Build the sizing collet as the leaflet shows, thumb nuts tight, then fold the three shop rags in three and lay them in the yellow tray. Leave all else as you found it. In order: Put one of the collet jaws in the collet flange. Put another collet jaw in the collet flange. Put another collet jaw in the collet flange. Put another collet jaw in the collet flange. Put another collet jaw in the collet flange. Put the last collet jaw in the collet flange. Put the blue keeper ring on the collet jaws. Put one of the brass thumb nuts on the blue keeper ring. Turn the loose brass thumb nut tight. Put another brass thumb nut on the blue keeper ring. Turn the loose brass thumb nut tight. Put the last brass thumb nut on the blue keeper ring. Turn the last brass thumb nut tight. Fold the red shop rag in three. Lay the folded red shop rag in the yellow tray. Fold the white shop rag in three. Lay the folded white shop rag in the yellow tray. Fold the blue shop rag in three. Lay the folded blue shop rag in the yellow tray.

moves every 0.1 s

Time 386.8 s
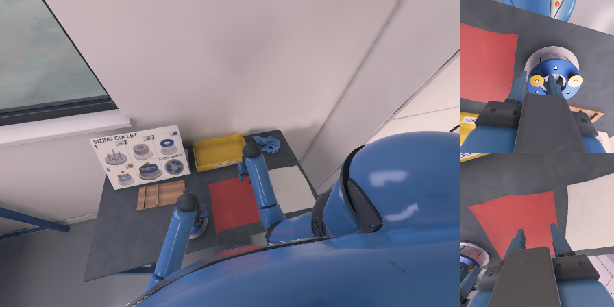C555 R521693347499600500597501524054e542654272 L463702298501600501404501472042e445654220

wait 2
L500499499500500501500
hold
L500500500499500501500
hold
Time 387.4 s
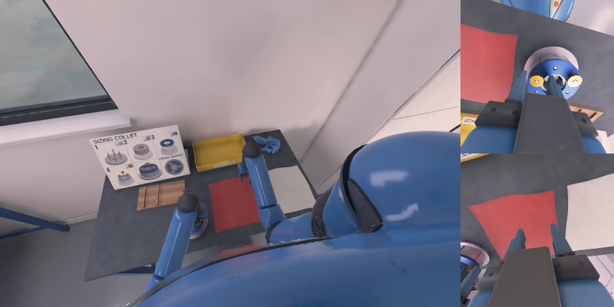C555 R521693347499600500597501524054e542654272 L463702297500600500404500472042e445654221

hold
hold
L500500500500488500500
L500500500501466500500
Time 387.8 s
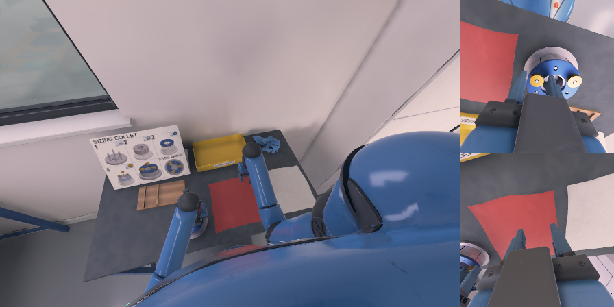C555 R521693347499600500597501524054e542654272 L463702298500600500406500465042e445654221

L500499500501452500500
L499499500500448500500
L499500500500447500500
L500500500500447500500
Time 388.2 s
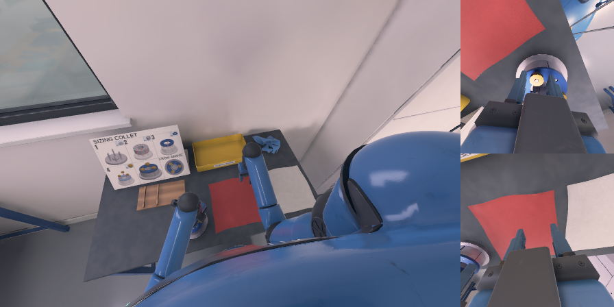C555 R521693347499600500597501524054e542654272 L463702298500600500458500409042e445654220

L501500500500447500500
L501500500500447500500
L500500500500447500500
L499499500500447500500
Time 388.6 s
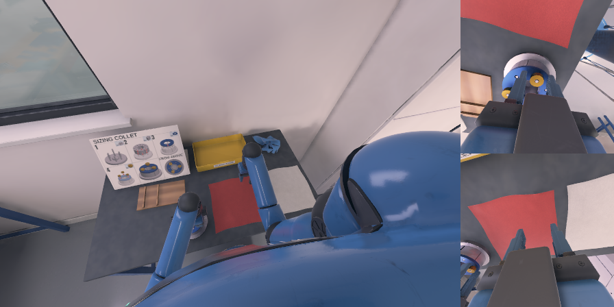C555 R521693347499600500597501524054e542654272 L463702298499600500537500407042e445654221

L500499500500448500500
L500500500501448500500
L500500500501447500500
L500500500500447500500
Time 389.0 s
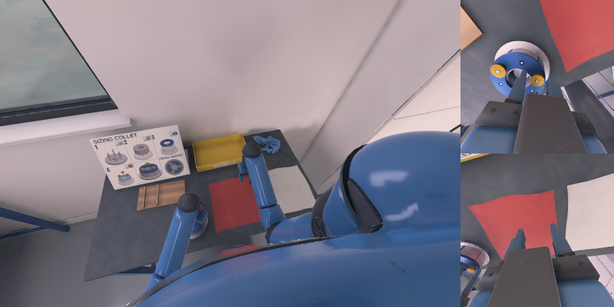C555 R521693347499600500597501524054e542654272 L463702298499600500593501463042e445654220

L500500500500447499500
L500500500500452499500
L500500500500472500500
L500499500500491500500
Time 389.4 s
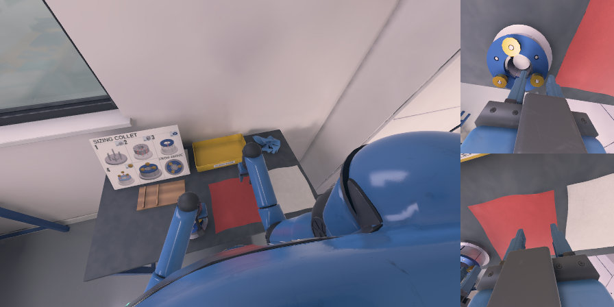C555 R521693347499600500597501524054e542654272 L463702298500600500596500527042e445654221

L501499499
hold
hold
L500500500500500500496
hold
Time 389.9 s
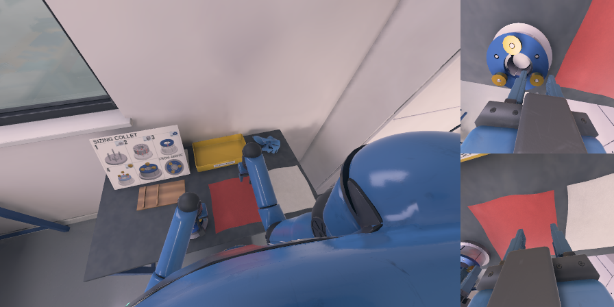C555 R521693347499600500597501524054e542654272 L463702298500600500596500528042e445654221

hold
hold
L500500500500501500496
hold
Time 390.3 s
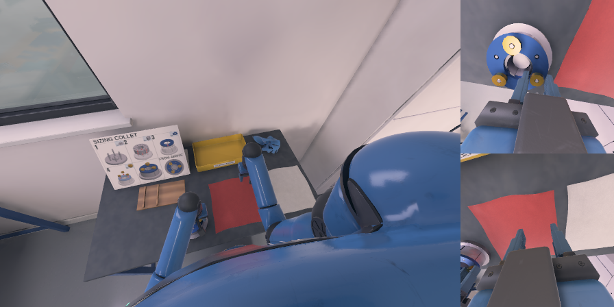C555 R521693347499600500597501524054e542654272 L463702298500600500596500527034e445654221

L500500500500500500496
hold
L500499500500500500496
hold
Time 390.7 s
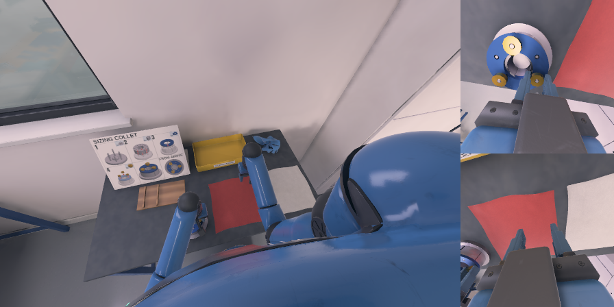C555 R521693347499600500597501524054e542654272 L463702298500600500596500528027e445654221

L500499500500500500496
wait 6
L500499500500504500500
L500499500500518500500
L500499500500532500500
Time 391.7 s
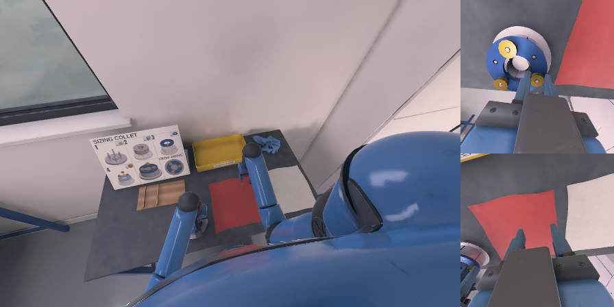C555 R521693347499600500597501524054e542654272 L463702298500600500600500509027e445654221

L500499500500538500500
L500499500500538500500
L500499500500538500500
L500500500500539500500
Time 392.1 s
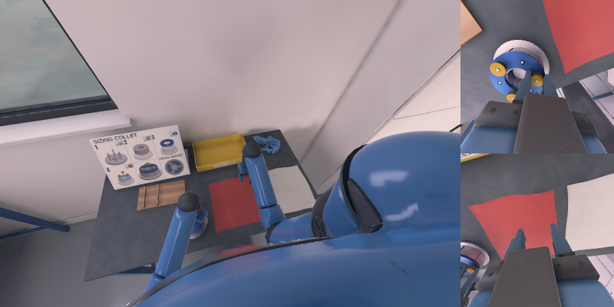C555 R521693347499600500597501524054e542654272 L463702298500600500587500452026e445654221

L500500500500539500496
L500500499500539501500
L500500499500539501496
L500500500500539500500
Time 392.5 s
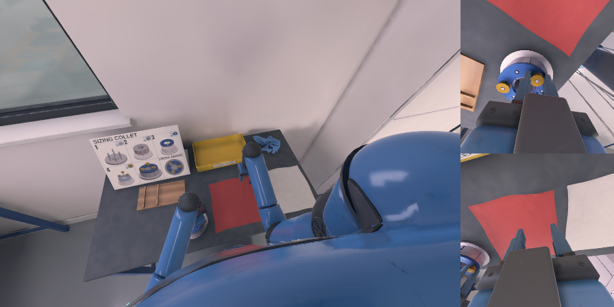C555 R521693347499600500597501524054e542654272 L463702298499600500545500411027e445654221

L500500500500539500500
L500500500500539500500
L500500500500539500496
L500500500500539500500
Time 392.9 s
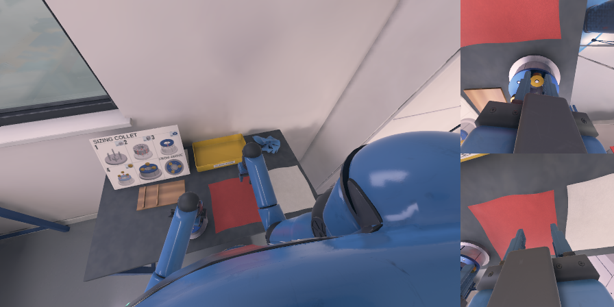C555 R521693347499600500597501524054e542654272 L463702298500600500494500400028e445654221

L500500500500491500496
L500500500500474500500
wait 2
L500500500500500500506
L500500500500500500516
hold
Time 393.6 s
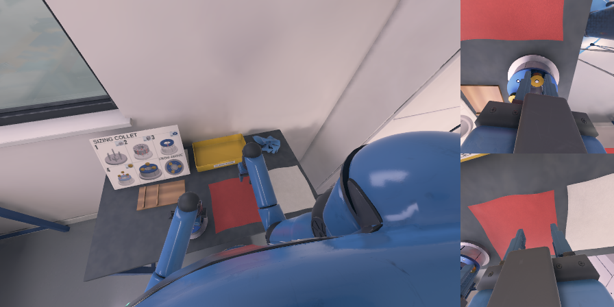C555 R521693347499600500597501524054e542654272 L463702298500600500502500400027e445654221

hold
hold
hold
hold
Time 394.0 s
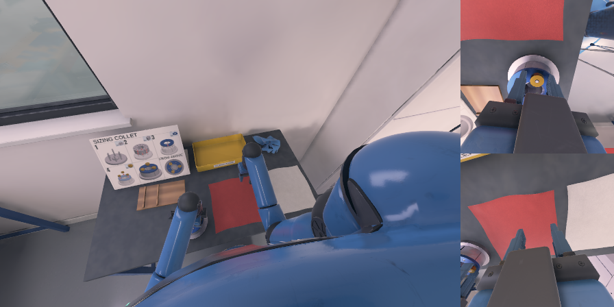C555 R521693347499600500597501524054e542654272 L463702298500600500502500400043e445654221

L500499500500496500500
L500499500500479500500
L500500499500462500500
L500500499500456500500
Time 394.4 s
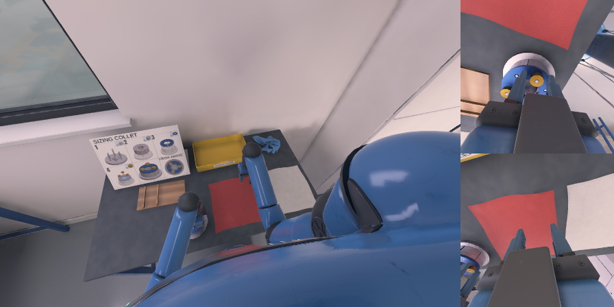C555 R521693347499600500597501524054e542654272 L463702297500600500540500408043e445654221

L500500500500459500500
L500500500500476500500
L500500500500493500500
hold
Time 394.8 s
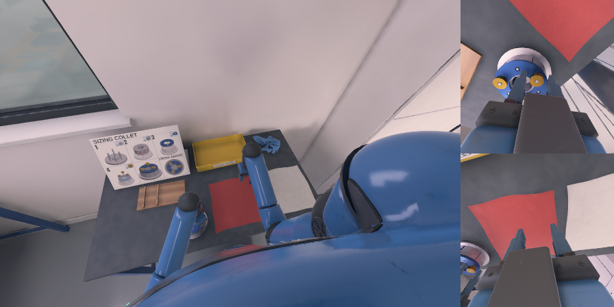C555 R521693347499600500597501524054e542654272 L463702298500600500566500424043e445654221

hold
hold
L500499500500500500491
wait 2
L501500500500500500491
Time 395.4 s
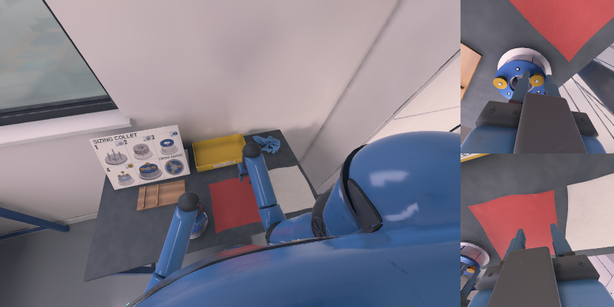C555 R521693347499600500597501524054e542654272 L463702298500600500566500425028e445654221

hold
L500500500500500500491
hold
hold
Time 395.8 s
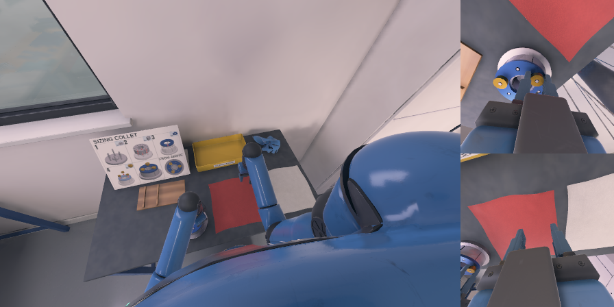C555 R521693347499600500597501524054e542654272 L463702298500600500566500425027e445654221

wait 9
L500500500500501500500
L500500500500505500500
L500500500500510500500
L500500500500511500500
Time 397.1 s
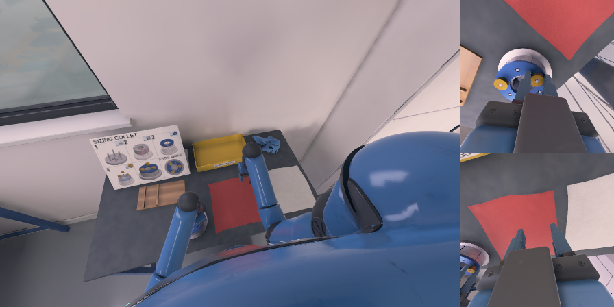C555 R521693347499600500597501524054e542654272 L463702298500600500561500420027e445654221

L500500500500508500500
L500500500500505500500
L500500500500504500500
L500500500500504500500
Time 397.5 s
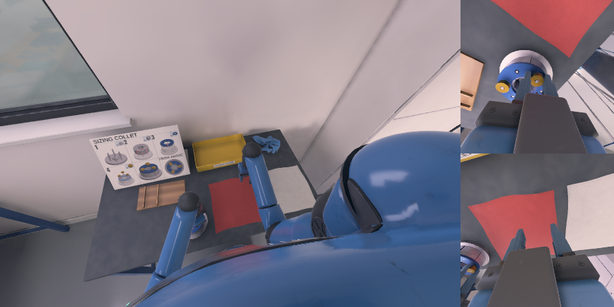C555 R521693347499600500597501524054e542654272 L463702298500600500553500415027e445654221

L500500500500506500500
L500500500500509500500
L500500500500511500500
L500500500500511500500
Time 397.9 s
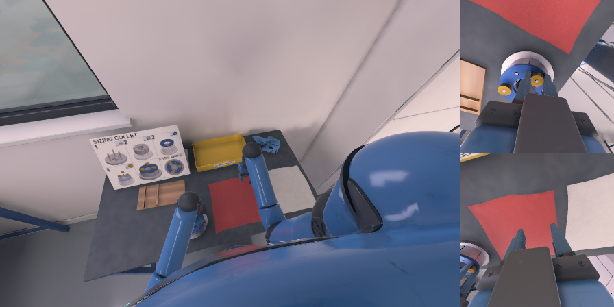C555 R521693347499600500597501524054e542654272 L463702298500600500545500411027e445654221

L500500500500511500500
L500500500500510500500
L500500500500510500500
L500500500500510500500
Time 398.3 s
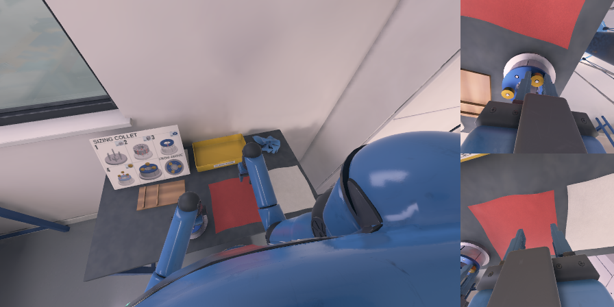C555 R521693347499600500597501524054e542654272 L463702298500600500527500404026e445654221

L500500500500510500500
L500500500500511500500
L500500500500512500500
L500500500500512500492
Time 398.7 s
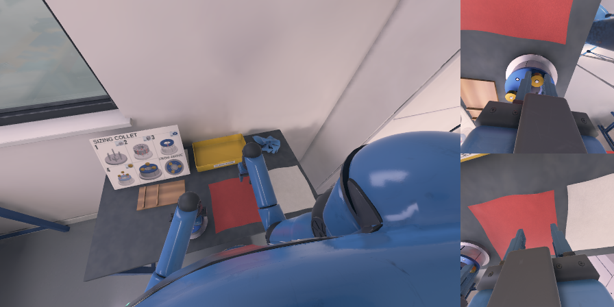C555 R521693347499600500597501524054e542654272 L463702298500600500514500401025e445654221

L500500500500510500500
L500500500500507500500
L500500500500505500500
L500500500500505500500
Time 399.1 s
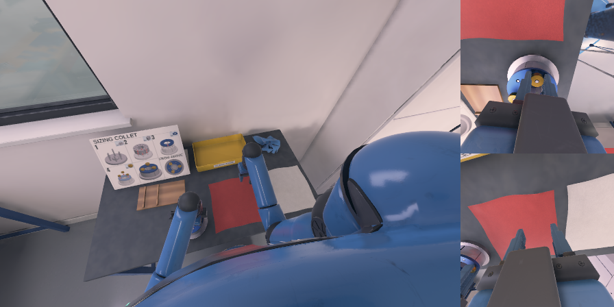C555 R521693347499600500597501524054e542654272 L463702298500600500503500400025e445654221

L500500500500505500500
L500500500500505500500
L500500500500506500500
L500500500500506500500
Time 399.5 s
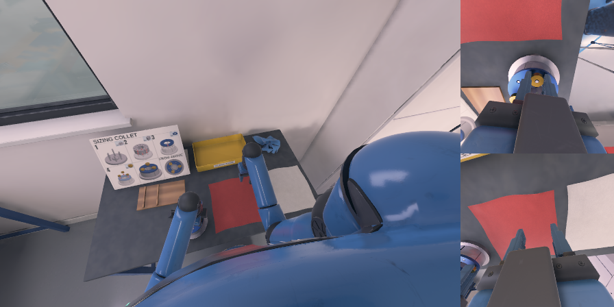C555 R521693347499600500597501524054e542654272 L463702298500600500498500400025e445654221

L500500500500500500500
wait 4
L500500500500500500517
hold
hold
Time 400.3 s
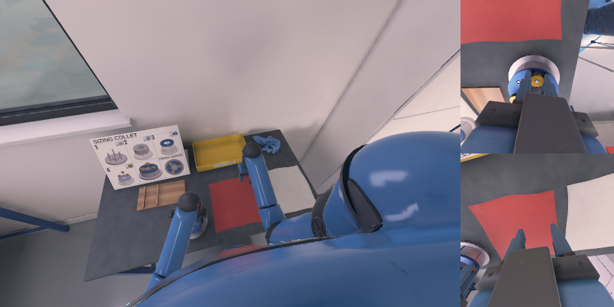C555 R521693347499600500597501524054e542654272 L463702298500600500498500400025e445654221

hold
hold
hold
hold
hold
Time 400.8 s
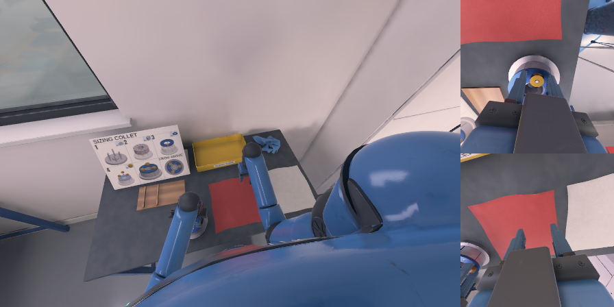C555 R521693347499600500597501524054e542654272 L463702298500600500497500400042e445654221

L500499500500498500500
hold
L500500499
hold
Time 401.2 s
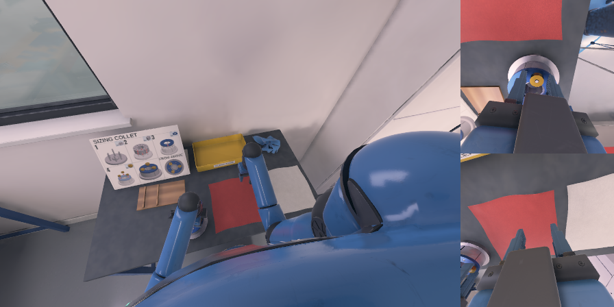C555 R521693347499600500597501524054e542654272 L463702298500600500499500400042e445654221

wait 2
L500500500500500500460
L500500500500500500460
L500499500500500500460
hold
L500500500
L500500500500500500467
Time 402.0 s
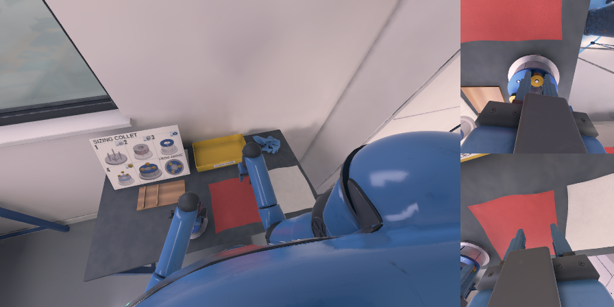C555 R521693347499600500597501524054e542654272 L463702298500600500499500400026e445654221

hold
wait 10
L500500499500501500500
L500500500500505500500
L500500500500510500500
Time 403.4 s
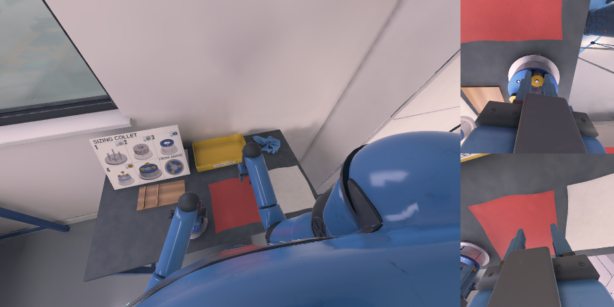C555 R521693347499600500597501524054e542654272 L463702298500600500499500400025e445654221

L500500500500512500500
L500500500500509500500
L500500500500507500500
L500500500500506500500
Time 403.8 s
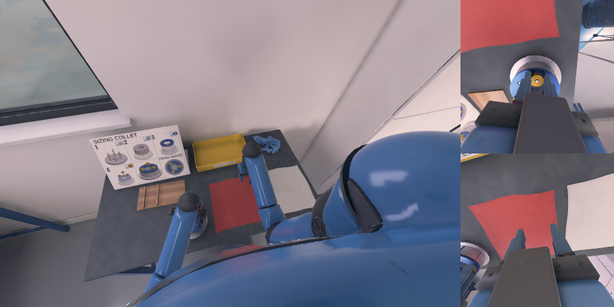C555 R521693347499600500597501524054e542654272 L463702298500600500487500401026e445654221

L500500500500505500500
L500500500500505500500
L500500500500505500500
L500500500500505500500
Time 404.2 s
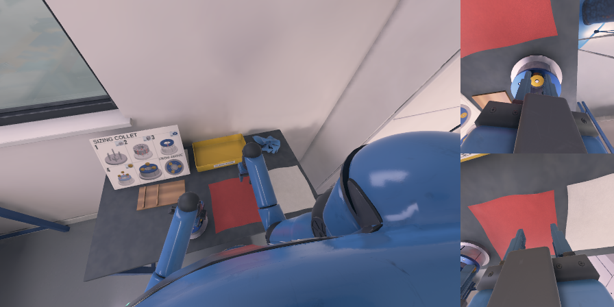C555 R521693347499600500597501524054e542654272 L463702298500600500481500402026e445654221

L500500500500505500500
L500500500500499500500
hold
hold
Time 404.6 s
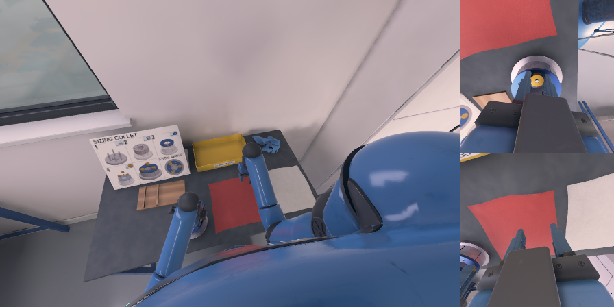C555 R521693347499600500597501524054e542654272 L463702298500600500480500402026e445654221

hold
hold
L500500500500500500516
hold
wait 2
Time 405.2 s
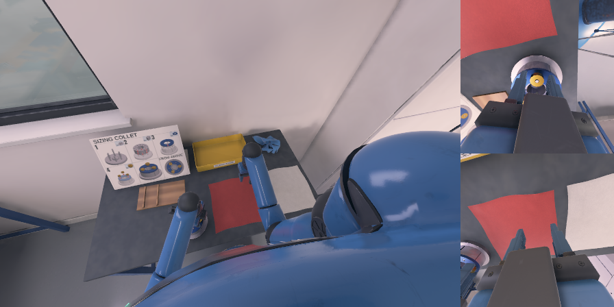C555 R521693347499600500597501524054e542654272 L463702298500600500480500402042e445654221

hold
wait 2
R499500498500500500484 L500493500
R498500496501500500500 L500486500
R496499493502499501500 L499481498501496499500
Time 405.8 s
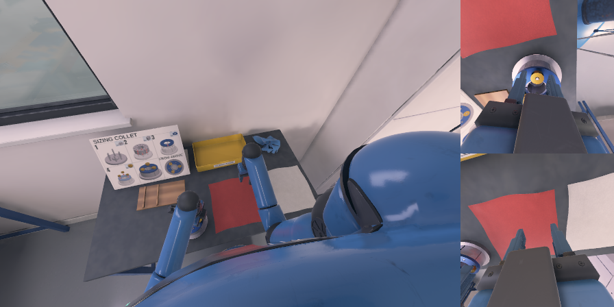C555 R520693346499600501597500524054e542654271 L463699298500600500480500402042e445654221

R495499491502499501500 L498480496502492498500
R494499489503499501500 L497487496502488498500
R493499489503499501500 L498494498502485498500
R493499489502499501500 L498498499502484498500
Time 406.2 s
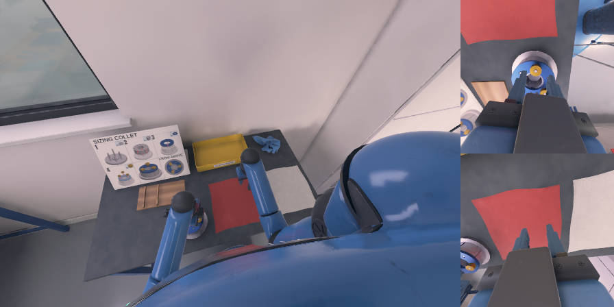C555 R518693342498600504597501525038e543654265 L462693297502600503495503400042e445654219

R494500490502499501500 L498499498503484498500
R494500490503499501500 L498499498503484498500
R494499489503499501500 L498498498503484498500
R493499489503499501500 L497499497502484498500
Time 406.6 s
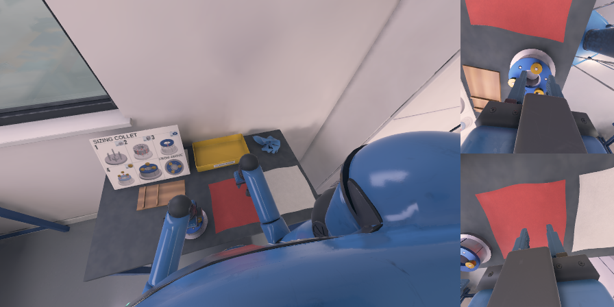C555 R515692337496600509596501527038e545654260 L461692296504600509523507403042e444654215

R493499489502499501500 L497500497503484497500
R494499489502499501500 L497499497503484497500
R494500490503499501500 L497499497503484498500
R493500490503499501500 L497499498503484498500
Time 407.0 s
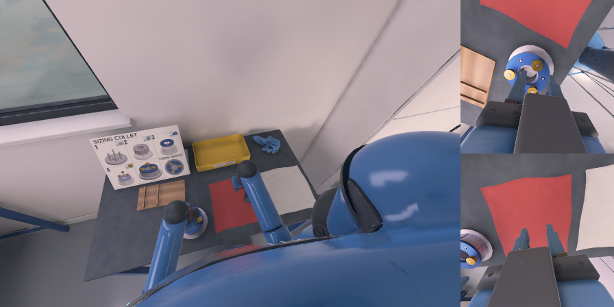C555 R512692332495599513596501529038e548654254 L460692294505599514547510412042e443654210

R494499489502499501500 L497499497502484498500
R494499489502498501500 L497499497502484498500
R494500489503499501500 L497499497503484498500
R493499490503499501500 L497500497503484498500
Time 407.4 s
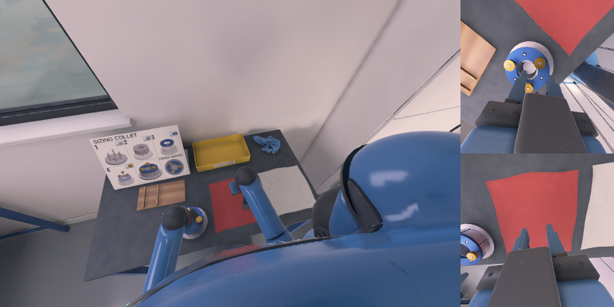C555 R509692327493598517595501530038e551653250 L459692293504598519568511427042e442653205

R494499489502499501500 L497500497503484498500
R494499490502499501500 L496499497503484497500
R493499490503499501500 L496499498503485497500
R493499489503499501500 L497499497502485498500
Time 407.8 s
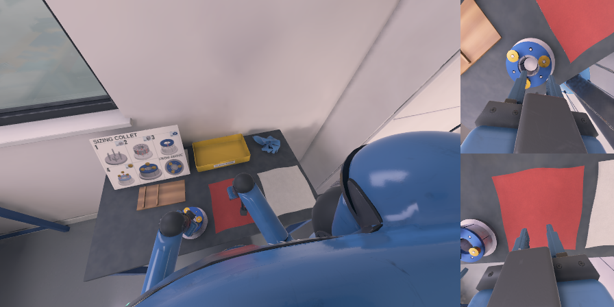C555 R506692323492597521595501532038e555652246 L457692292503597524584511447042e441652201

R494500489502499501500 L497499497503484498500
R494500490502499501500 L497499497503484498500
R493499490503499501500 L496499497503484498500
R494499489503498501500 L496499497503484498500
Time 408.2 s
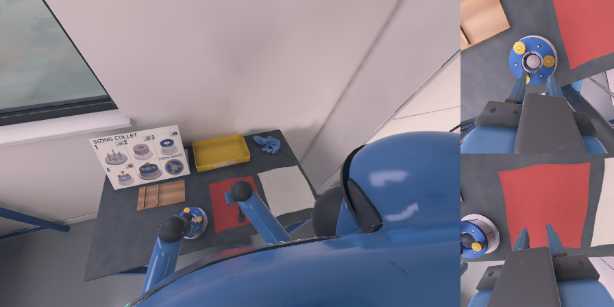C555 R503691318490596525594501533038e560651244 L455691291499596529595510470042e440651197

R494499489 L497499497503484498500
R493499489502499501500 L497499497502484497500
R493499490503499501500 L496499497502484497500
R494499490503499501500 L496499497503484498500
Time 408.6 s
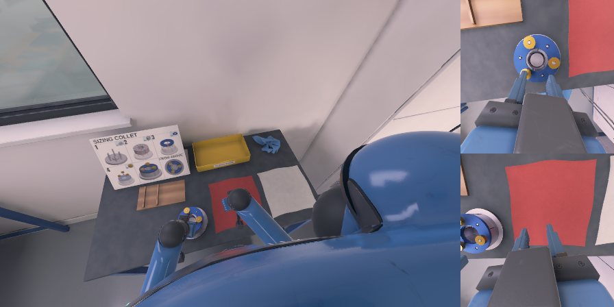C555 R500691313488595528594501535038e565650243 L454691289495595532600507495042e439650194

R494500489502499501500 L496500497503484498500
R494500489503499501500 L496500497503484498500
R493499490503499501500 L497499497503484498500
R493499490502499501500 L496499497503484498500
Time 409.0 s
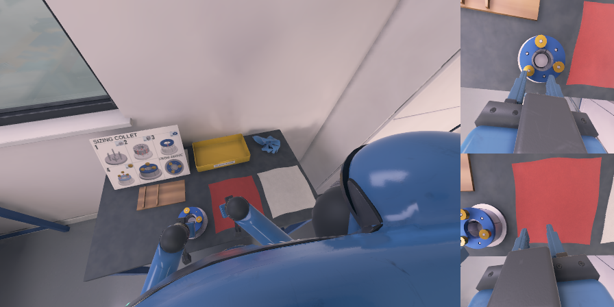C555 R498691309487594532593500537038e570649244 L452691288490594534598504517042e437649192

R494499490502499501500 L496499497502485498500
R496499492502499500500 L497499497501489498500
R497499495 L498500498501493499500
L499500499
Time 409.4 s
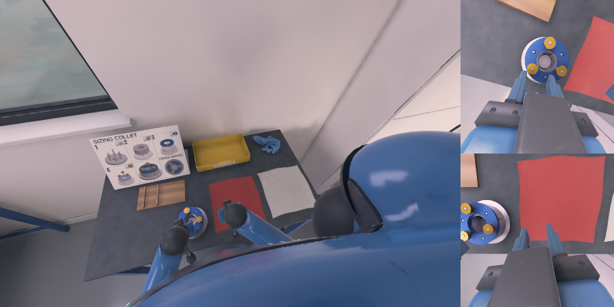C555 R496691305486593535593500538038e572648246 L451691287486593534593500536042e436649191

R499500500
hold
hold
hold
B498495496
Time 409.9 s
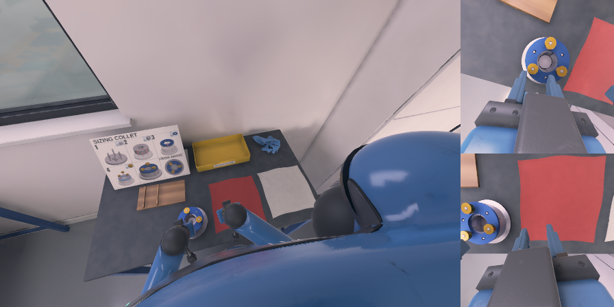C555 R495691305486593534593500538038e572649246 L451691287486593534593500538042e436649191

B494485488
B489475480
B485469475
B484465472
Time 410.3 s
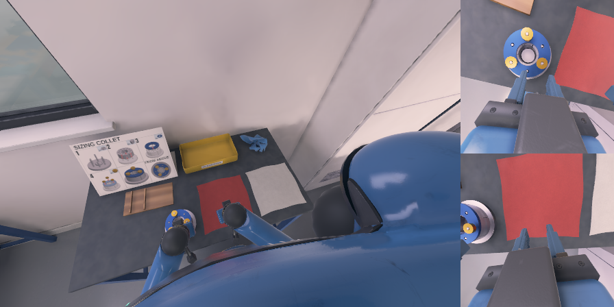C555 R496691305486593534593500538038e571649247 L451691287486593534593500538042e435649190

B484464471
B485467474
B488474478
B492483485
